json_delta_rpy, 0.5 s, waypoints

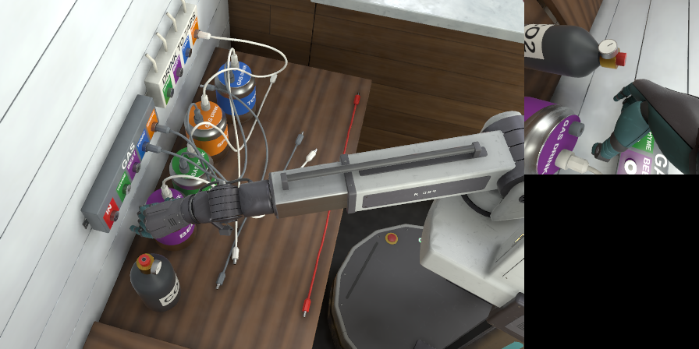R 698 445 1004, 76 -22 -61, 28 96 1, 56, tips 14 -3 122, 16 100 119, 7 36 87, -9 32 78, -19 33 71. Base. Camera 194 771 2155, 26 -42 -87, -85 -53 0

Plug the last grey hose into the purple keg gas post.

{"arm": {"position": {"x": -33.2, "y": -1.2, "z": 55.1}, "rotation": {"roll": -0.1, "pitch": 0.1, "yaw": -0.1}, "grip": 0.63, "thumb": {"thumb_x": 1.0, "thumb_y": -2.7, "thumb_z": 0.0}, "middle": {"middle_x": -0.1, "middle_y": -0.2, "middle_z": 0.2}, "ring": {"ring_x": 0.0, "ring_y": 0.0, "ring_z": -0.5}, "little": {"little_x": 0.4, "little_y": 0.2, "little_z": 0.4}}, "base": {"forward": -0.1, "left": -0.1, "turn_left": 0.0}}
